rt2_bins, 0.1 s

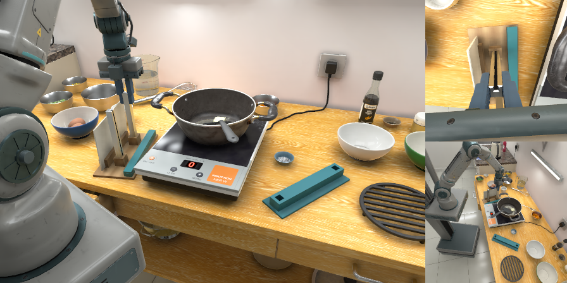R 478 305 162, 0 -1 -100, 51 -86 0, 16. Base. Camera -6 -428 552, 64 54 -55, 63 -77 -3

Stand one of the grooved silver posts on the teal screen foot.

0 128 128 139 128 128 128 255 128 128 128
